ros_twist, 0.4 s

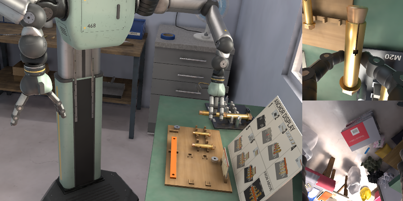R 381 -358 248, 0 0 -100, 0 100 0, 126, tips 0 -75 145, 23 74 147, 0 74 147, -23 74 147. L 412 426 83, 18 -14 -97, -77 59 -23, 16, tips 0 18 144, 23 -82 143, 0 -16 146, -23 -83 142. Camera 1330 -633 788, -72 54 -44, 57 82 8

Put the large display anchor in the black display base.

right_twist: {linear: {x: 0.000, y: 0.001, z: 0.001}, angular: {x: 0.00, y: 0.00, z: 0.00}}
right_gripper: {position: 0.126}
right_thumb: {thumb_x: 0.000, thumb_y: 0.000, thumb_z: 0.000}
right_index: {index_x: 0.000, index_y: 0.000, index_z: 0.000}
right_middle: {middle_x: 0.000, middle_y: 0.000, middle_z: 0.000}
right_ring: {ring_x: 0.000, ring_y: 0.000, ring_z: 0.000}
left_twist: {linear: {x: -0.034, y: 0.214, z: 0.017}, angular: {x: -0.01, y: 0.00, z: 0.11}}
left_gripper: {position: 0.001}
left_thumb: {thumb_x: 0.000, thumb_y: 0.000, thumb_z: 0.000}
left_index: {index_x: 0.000, index_y: 0.006, index_z: 0.003}
left_middle: {middle_x: 0.000, middle_y: 0.000, middle_z: 0.000}
left_ring: {ring_x: 0.000, ring_y: 0.008, ring_z: 0.004}
